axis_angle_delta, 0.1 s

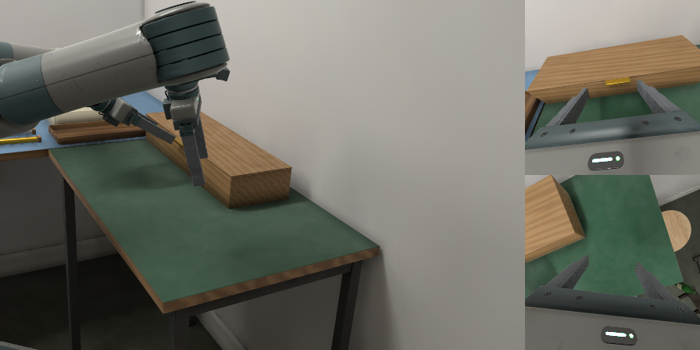R 511 -243 924, 26 0 -97, -49 -86 -13, 110. L 581 135 877, 84 -1 -54, -1 -100 0, 114. Base. Camera -29 -1289 1382, 52 77 -37, 84 -53 8

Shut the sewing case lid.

right position: 0.0 0.0 0.0; gripper: 11.4
left position: -1.0 1.4 1.4; rotation: -0.01 1.00 0.00 6.7; gripper: 11.9
base: 0.0 0.0 0.0
